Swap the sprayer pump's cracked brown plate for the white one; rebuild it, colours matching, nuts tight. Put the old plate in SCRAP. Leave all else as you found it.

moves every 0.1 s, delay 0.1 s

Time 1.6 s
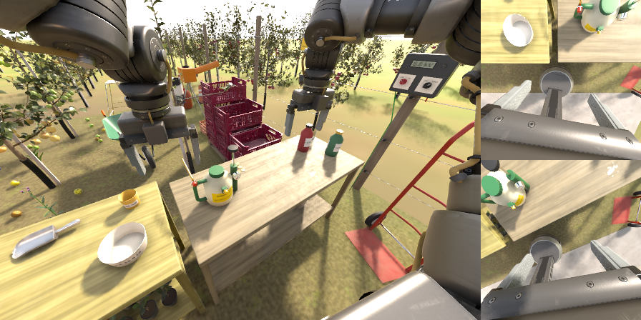C537 R553563369500600500595500532110e590493318 L461561322500600500595500532110e435474258 E481537

hold
R501499500
R505498500501501500500
R511495500501503501500
R519492500502505502500
R527490500502507503500e520496486
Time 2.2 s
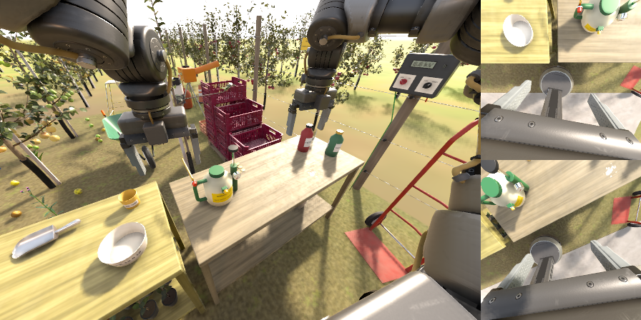C537 R556562370499600501596501530110e593493316 L461561322500600500595500532110e435474258 E481537

R534489498503509503500e524495481
R540488496503511504500e529497477
R544488494503512505500e535501474
R548490492503513507500e538504472
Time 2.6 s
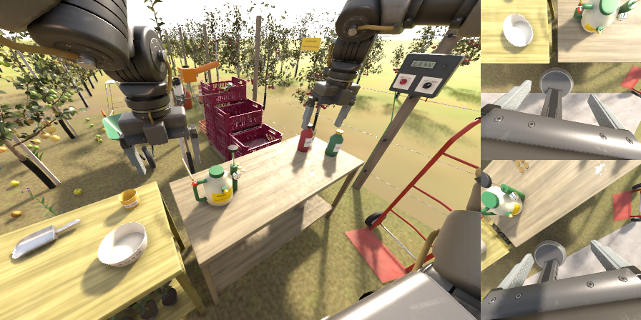C537 R571557369494600506599505516110e605492308 L461561322500600500595500532110e435474258 E481537

R551494490503514508500e542508469
R552500487503514510500e544513467
R550505484502514511500e545519467
R546512482501514513500e544526468
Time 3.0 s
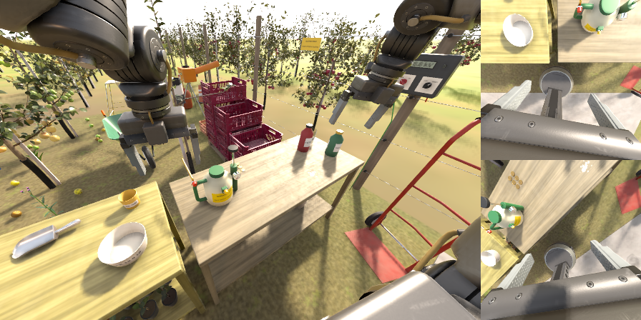C537 R592555364483598512598518497110e623497294 L461561322500600500595500532110e435474258 E481537

R539518482500512514500e542531471
R531525483499511515500e539537475
R522529485498509516500e535542480
R512534488497507517500e531547485
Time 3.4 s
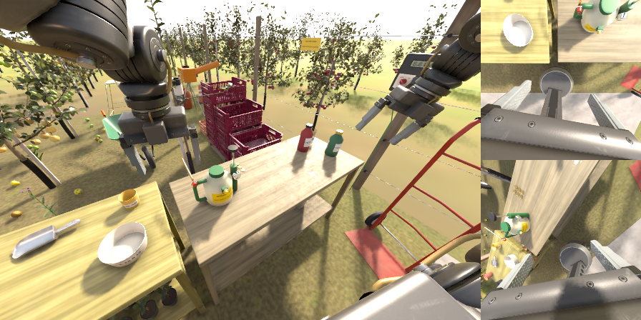C537 R607564357465592516591538481110e640513283 L461561322500600500595500532110e435474259 E481537

R502535491497504517500e525547491
R491536494497502516500e521550497
R482534497497500516500e515549503
R474531499496498515500e509546509
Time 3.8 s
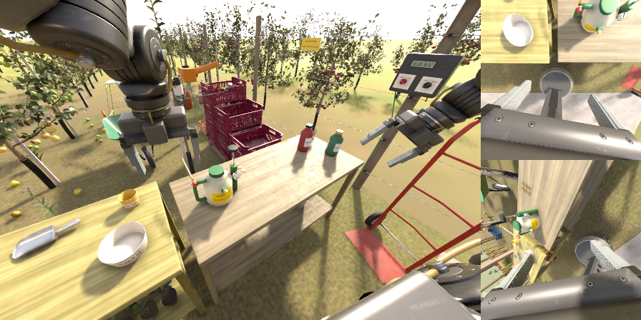C537 R606578354444582515578558474110e649533281 L461561322500600500595500532110e435474259 E481537

R468528501496496514500e504543514
R462523503497494513500e500542519
R460518503498493511500e497536520
R460514503498493509500
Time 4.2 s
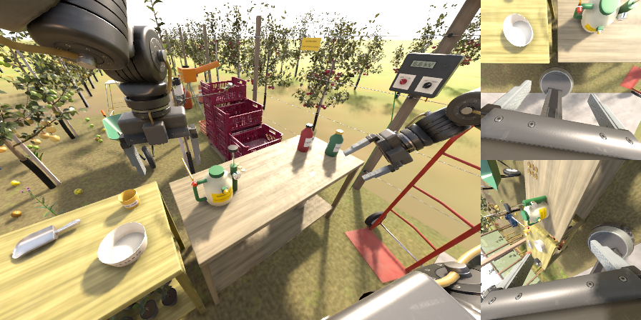C537 R595588354430571508567570475110e650547286 L461561322500600500595500532110e435474258 E481537

R462510502498493508500
R463506502498493507500e491521521
R467503502499493505500e490515520
R471501502500493504500e491509519
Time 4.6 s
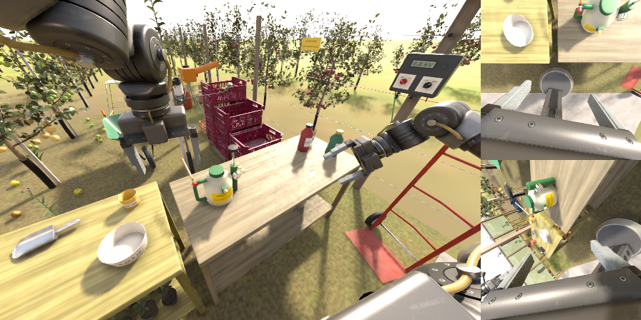C537 R577593355421561498560577480110e646559297 L461561322500600500595500532110e435474258 E481537

R477501500500494503500
R483500500500496502500
R489500499
R494500499500499501500
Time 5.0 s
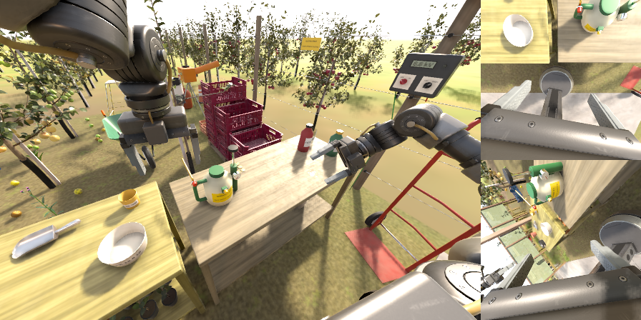C537 R569593356419558492559579485110e643562302 L461561322500600500595500532110e435474258 E481537

hold
hold
hold
hold
R497499500
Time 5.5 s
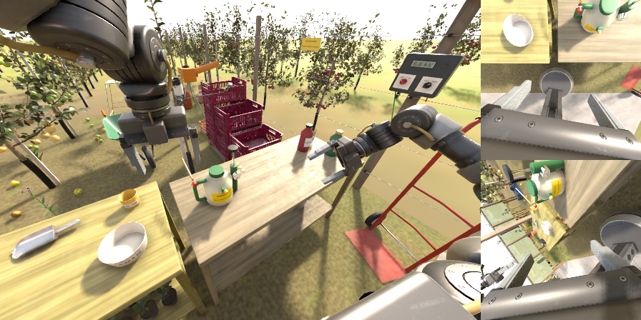C537 R568593356419558491559580485110e643562302 L461561322500600500595500532110e435474258 E481537

R492499500500498501500
R486499500500496501500e494501511
R480499500500495501500
R474498499500494502500
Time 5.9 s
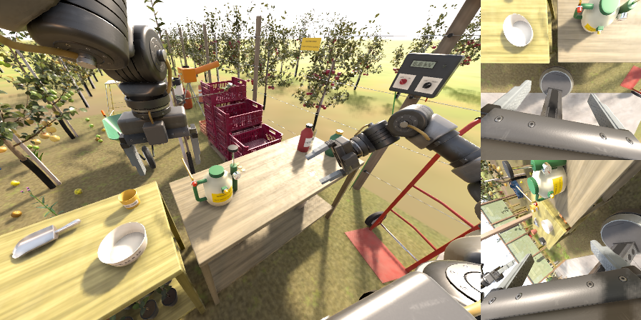C537 R564593356419557488558580487110e641563305 L461561322500600500595500532110e435474258 E481537

R469497498500493502500e487504520
R465494497500491501500e482500523
R460492495501489500500e478496526
R456491493502488500500e477493530
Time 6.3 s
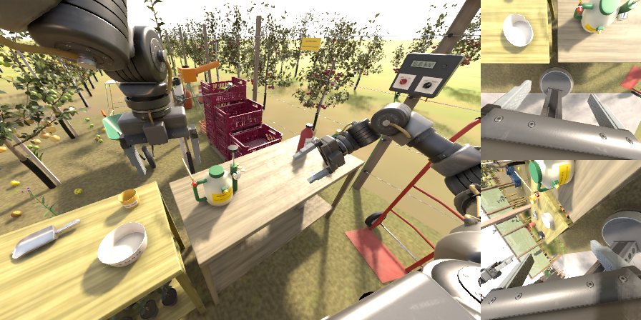C537 R550592355419555479558581494110e634563315 L461561322500600500595500532110e435474258 E481537

R453488491502487499500e473488532
R453487489503486497500e469483533
R455485487504486495500e466476530
R458485485506486493500e464470527
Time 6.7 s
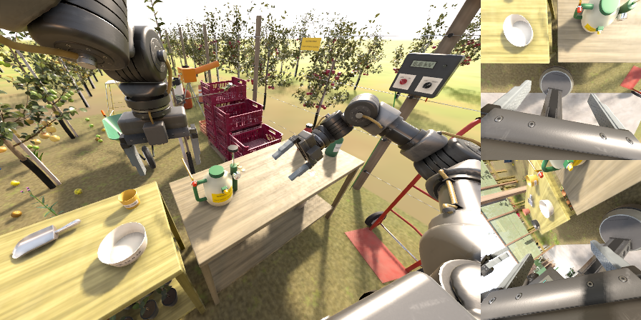C537 R532587351427559466560580508110e621556328 L461561322500600500595500532110e435474258 E481537

R461484484507486491500e463463525
R465485483508487490500e460458520
R470485483509488488500e462451514
R476487485510489486500e462448508
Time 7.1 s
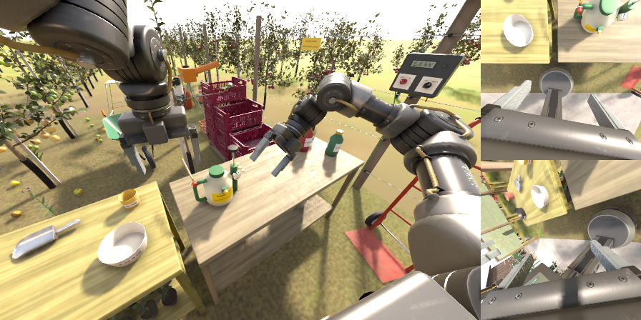C537 R516581345442571460566569528110e606540336 L461561322500600500595500532110e435474258 E481537

R482486487511491485500e462444502
R488487490512493485500e465445495
R493487493513495485500e467444489
R498488497513497485500e469446483 L500500499
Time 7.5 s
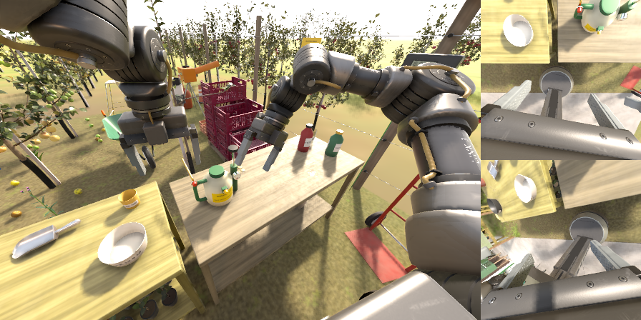C537 R509575340464587467575548546110e591517335 L461561322500600500595500532110e435474258 E481537

R503487499513498485500e472450479
R506486501512499486500e474454476
R508486503512501487500e478459475
R509486504511502489500e481464475
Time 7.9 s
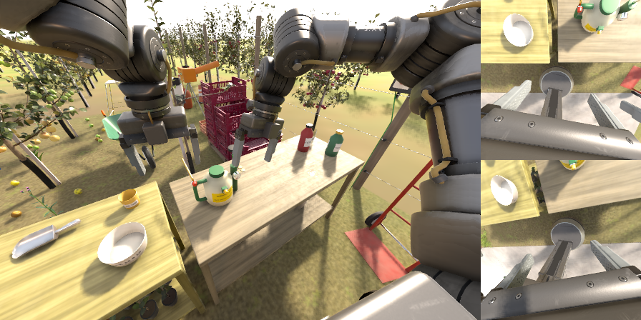C537 R510571340482596481580526554110e583501328 L461561322500600500595500532110e435474258 E481537

R509487504510502490500e484470477
R509488503508502492500e487476479
R508490503507502494500e490481482
R506493503505502495500e493487487
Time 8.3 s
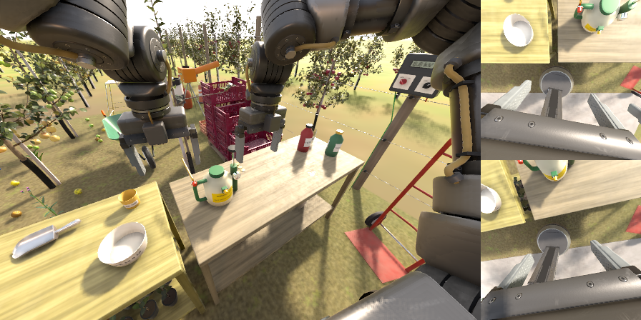C537 R514565341496600496584505554110e575487317 L461561322500600500595500532110e435474258 E481537

R504495502e495492492
R502498501501501499500
hold
hold
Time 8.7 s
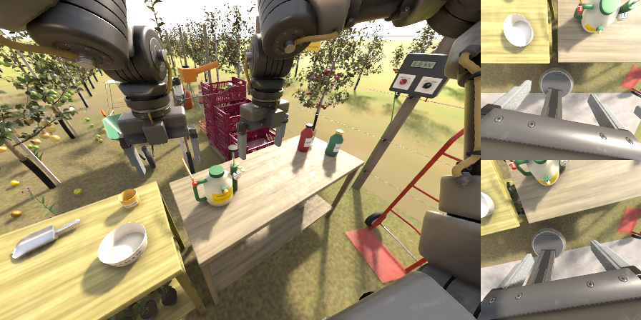C537 R516563342500600500585500552110e574485315 L461561322500600500595500532110e435474258 E481537

hold
hold
B500500501
B500500506
B500500513
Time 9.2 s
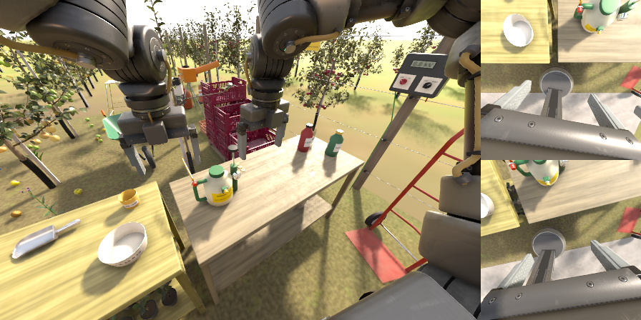C537 R516563342500600500585500552110e574485315 L461561322500600500595500532110e435474258 E481537

B500500521
R498500499 B500500529
B500500537
L498500499 B500500543
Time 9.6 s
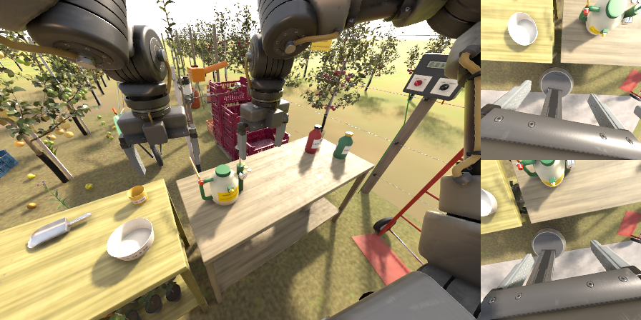C537 R516563342500600500585500552110e572485316 L461561322500600500595500532110e434474257 E481537

R499499500 B500500549
R499499500500499500500 B500500555
B500500561
B500500567
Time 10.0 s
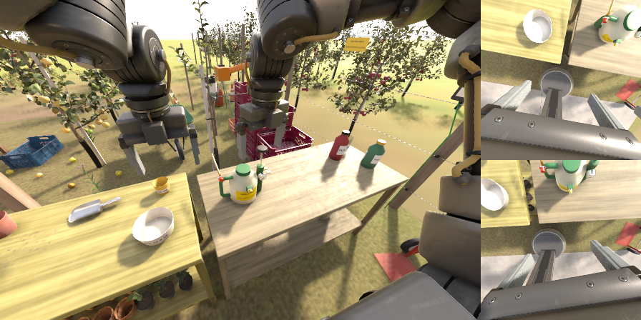C537 R515563342500600500585500553110e571485317 L461561322500600500595500532110e434474256 E481537

B500500572
B500500575
R499500499 L499500499 B500500577
B500500581
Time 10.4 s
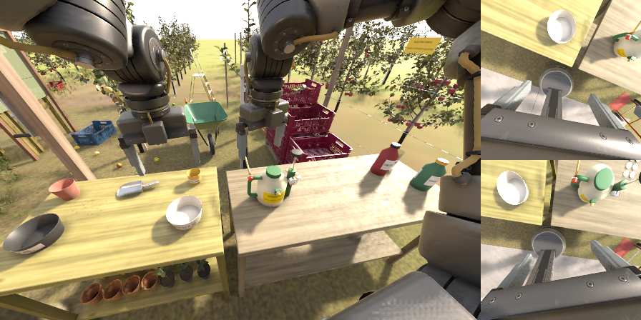C537 R515563342500600500585500553110e571485317 L461561322500600500595500532110e434474256 E481537

B500500583
B500500585
B500500585
B500500584
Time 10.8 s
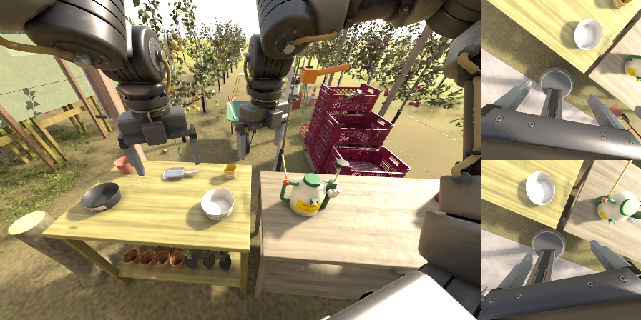C537 R515563342500600500585500553110e570485317 L461561322500600500595500532110e434474256 E481537

B500500584
L500499499 B500500582
B500500580
B500500577
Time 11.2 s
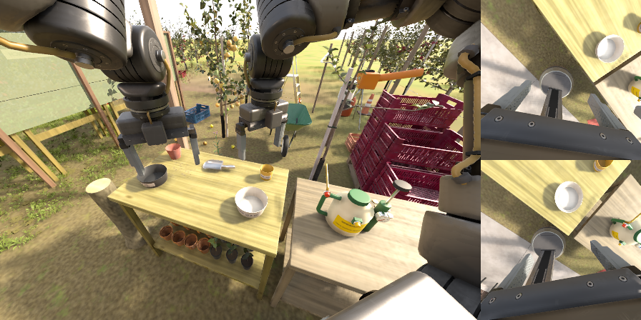C537 R515563342500600500585500553110e571485317 L461561322500600500595500532110e434474256 E481537

B500500573
B500500567
L501500500 B500500563
B500500559
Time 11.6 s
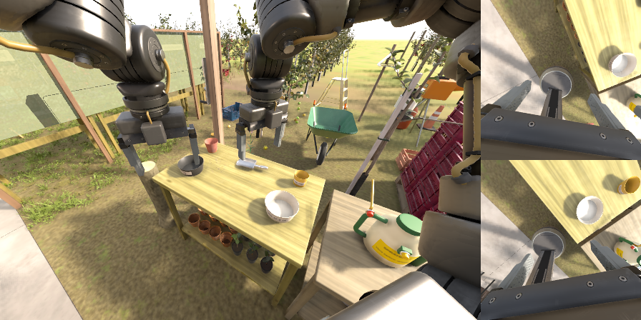C537 R515563342500600500585500553110e572485317 L461561322500600500595500532110e434474256 E481537

B500500553
B500500546
L501500500 B500500538
B500500531
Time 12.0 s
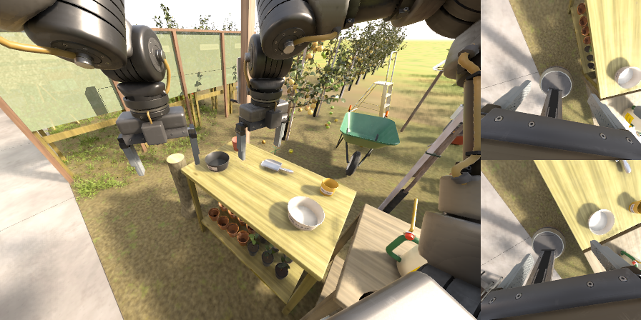C537 R515563342500600500585500553110e573485316 L461561322500600500595500532110e435474257 E481537

R502500500 B500500524
B500500517
R502500500500501500500 L501500500 B500500509
hold
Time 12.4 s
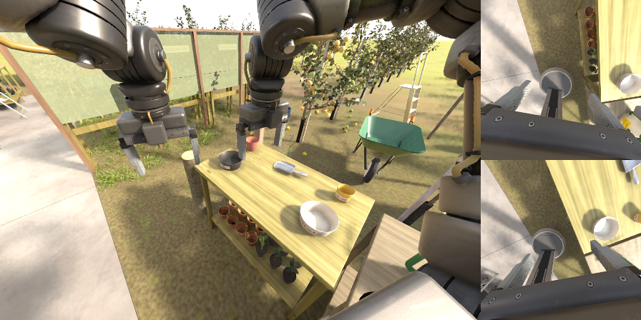C537 R515563342500600500585500553110e574485315 L461561322500600500595500532110e435474258 E481537

hold
L501499500
hold
hold
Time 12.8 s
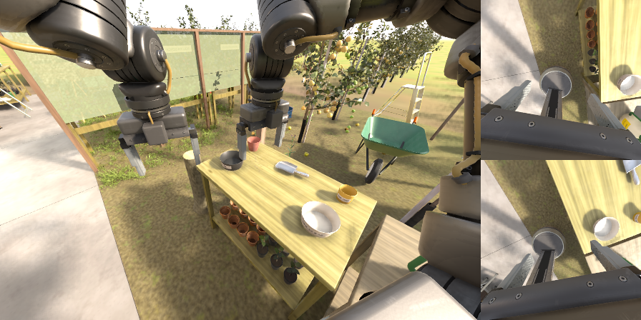C537 R516563342500600500585500552110e574485315 L461561322500600500595500532110e435474258 E481537

hold
E507491
E526468
E550439
E566418
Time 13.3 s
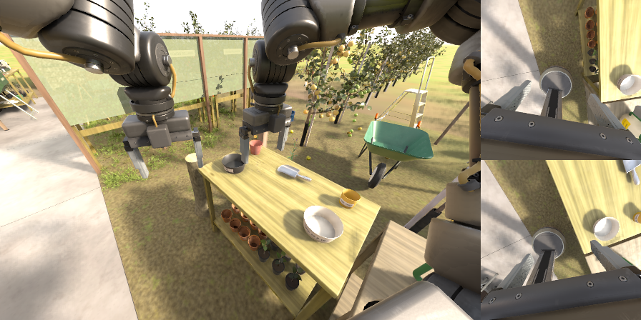C533 R522565340500600500588500547110e579487310 L467562324500600500596500527110e437475261 E484533

E566419
E547441
hold
hold
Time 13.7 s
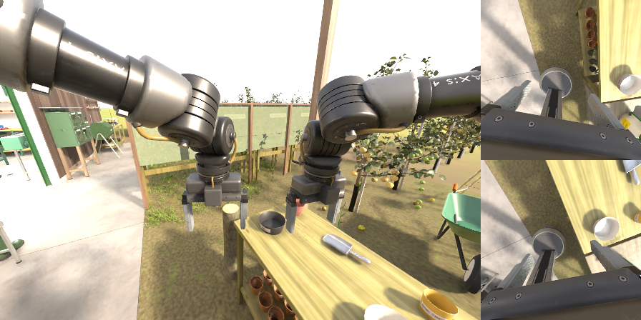C515 R549572331500600500597500524110e597494287 L492569329500600500600500502110e447482275 E499515

hold
hold
hold
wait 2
B503500503
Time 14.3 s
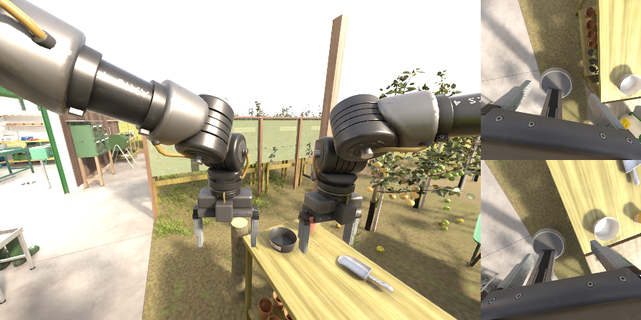C514 R552572330500600500598500522110e598494285 L494570329500600500600500500110e448483277 E500514

B509500510
B517500518
B525501525
L498502504 B534501533
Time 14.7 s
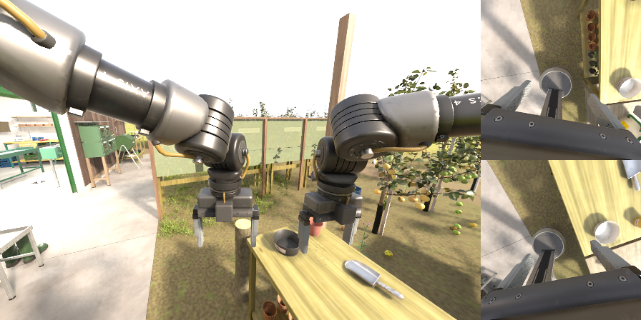C514 R551572330500600500598500522110e598494287 L494570329500600500600500500110e448483278 E500514

R498501504 B541501540
L498501503 B546502545
B552503553
R498500501 B557503556
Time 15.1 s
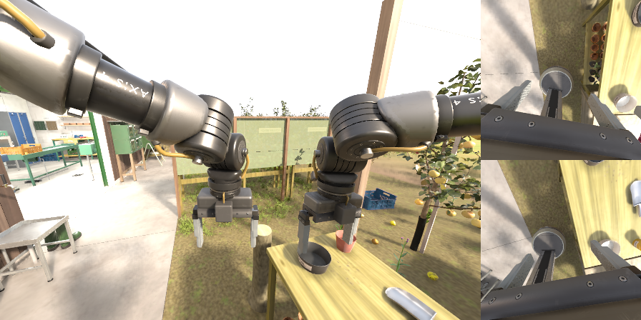C514 R551572330500600500598500522110e597494286 L493570329500600500600500500110e448483277 E500514

B562503560
B566504565
B568504568
B570505569
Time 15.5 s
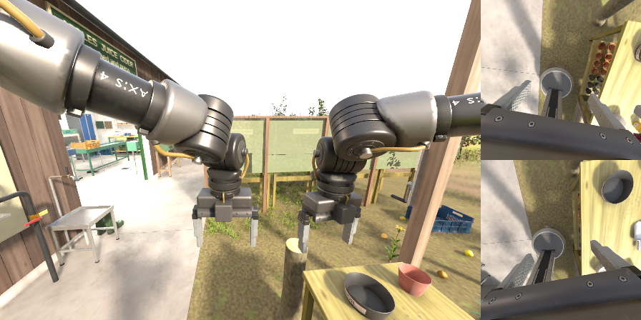C514 R551572330500600500598500522110e597494285 L493570329500600500600500500110e448483276 E500514

B573505571
R497499498 B573505572
B571505569
L498500500 B569505568
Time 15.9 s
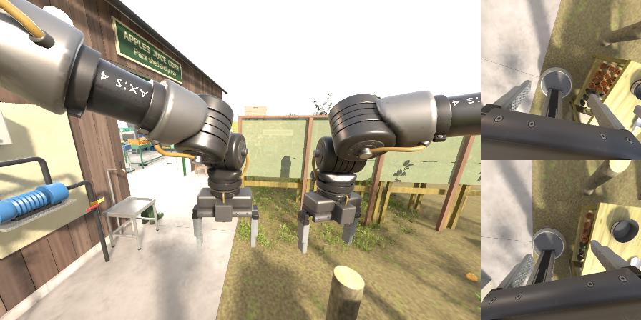C514 R551572330500600500598500522110e597494285 L493570329500600500600500500110e448483276 E500514

B568505566
B564504562
B559504557
B556503554
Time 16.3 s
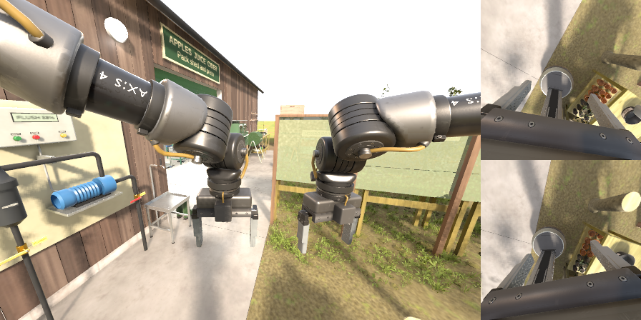C514 R551572330500600500598500522110e597494285 L493570329500600500600500500110e448483276 E500514

B549503548
L500500499 B543502541
R501499497 L501499497 B537502535
B529502527
